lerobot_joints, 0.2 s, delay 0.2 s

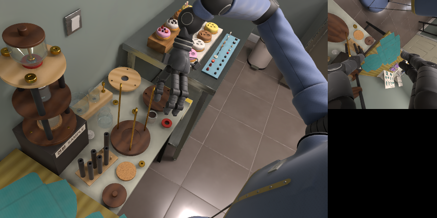R joints 100 36 -70 121 -73 35 44, 550 45 1202, -25 53 -81, -75 42 51, 97, tips 0 -61 177, 15 58 178, -15 58 178. Torso joints 649. Camera 298 517 1816, 29 -56 -77, -75 -64 18
{"j1.pos": 99.9, "j2.pos": 36.5, "j3.pos": -69.6, "j4.pos": 120.5, "j5.pos": -72.8, "j6.pos": 35.3, "j7.pos": 44.1, "grip.pos": 63, "thumb_x.pos": 0.0, "thumb_y.pos": -60.6, "thumb_z.pos": 176.6, "index_x.pos": 15.2, "index_y.pos": 58.4, "index_z.pos": 178.1, "middle_x.pos": -15.2, "middle_y.pos": 58.4, "middle_z.pos": 178.1, "t1.pos": 648.5}

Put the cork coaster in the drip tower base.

{"j1.pos": 100.6, "j2.pos": 35.6, "j3.pos": -70.1, "j4.pos": 120.4, "j5.pos": -73.3, "j6.pos": 35.1, "j7.pos": 43.9, "grip.pos": 63, "thumb_x.pos": 0.0, "thumb_y.pos": -60.7, "thumb_z.pos": 176.4, "index_x.pos": 15.2, "index_y.pos": 58.8, "index_z.pos": 178.1, "middle_x.pos": -15.2, "middle_y.pos": 58.8, "middle_z.pos": 178.1, "t1.pos": 648.8}
